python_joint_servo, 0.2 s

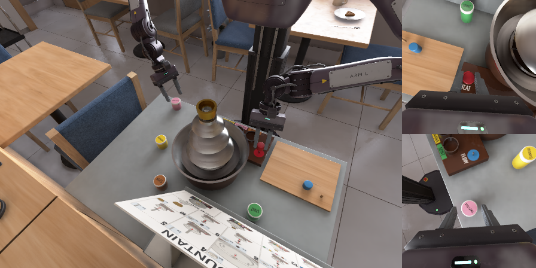R joints 34 91 -87 119 -26 -2 -147, 278 -291 834, 13 40 -91, 95 -30 1, 58. L joints 24 54 -83 122 1 -74 -85, 354 152 834, 49 10 -86, 21 -98 0, 26. Torso joints 811. Base. Camera 802 230 1455, -49 -37 -79, -52 85 -8
right.servo_j([0.595, 1.581, -1.514, 2.079, -0.457, -0.031, -2.569])
right.gripper.move(0.058)
left.servo_j([0.415, 0.941, -1.442, 2.130, 0.025, -1.286, -1.485])
left.gripper.move(0.026)
torso.move(0.811)
base.move(0.000, 0.000, 0.000)

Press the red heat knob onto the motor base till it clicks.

right.servo_j([0.596, 1.579, -1.513, 2.080, -0.458, -0.032, -2.568])
left.servo_j([0.418, 0.942, -1.446, 2.128, 0.028, -1.284, -1.484])
left.gripper.move(0.015)
